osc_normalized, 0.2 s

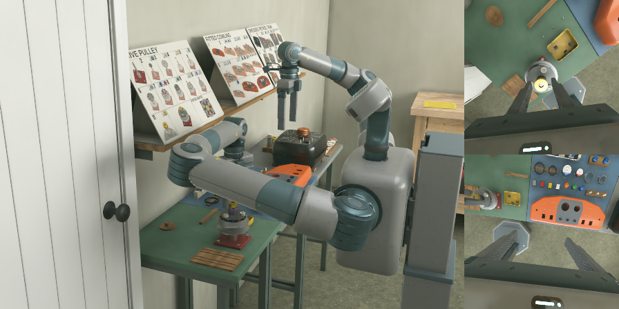R 432 -404 1154, 0 0 -100, 0 -100 0, 128. L 509 -80 945, 0 0 -100, -53 -85 0, 52. Camera -115 1371 1632, 38 -87 -31, -92 -40 0

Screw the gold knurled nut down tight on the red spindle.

[0.001, 0.001, 0.000, 0.000, 0.000, 0.000, -1.00, -0.001, 0.000, 0.017, 0.000, 0.000, 0.000, 0.19]
